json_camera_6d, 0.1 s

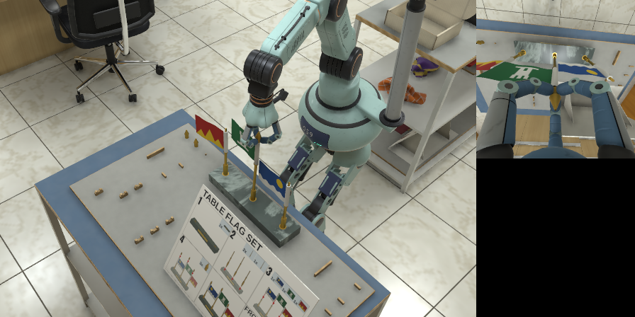R 57 -47 1403, -1 68 73, 26 71 -65, 9, tips 0 -12 130, 9 5 131, -13 7 130. Base. Camera 2137, 2 -68 -73
{"arm": {"position": [0.057, -0.047, 1.403], "rotation": [0.965, -0.185, 0.187, 0.262, 0.711, -0.653], "gripper": 0.009, "thumb": [0.000, -0.012, 0.130], "index": [0.009, 0.005, 0.131], "middle": [-0.013, 0.007, 0.130]}, "base": [0.000, 0.000, 0.000]}

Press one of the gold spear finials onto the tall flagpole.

{"arm": {"position": [0.056, -0.038, 1.411], "rotation": [0.965, -0.191, 0.180, 0.263, 0.715, -0.649], "gripper": 0.000, "thumb": [0.000, 0.002, 0.121], "index": [-0.010, -0.006, 0.113], "middle": [0.008, -0.004, 0.115]}, "base": [0.000, 0.000, 0.000]}
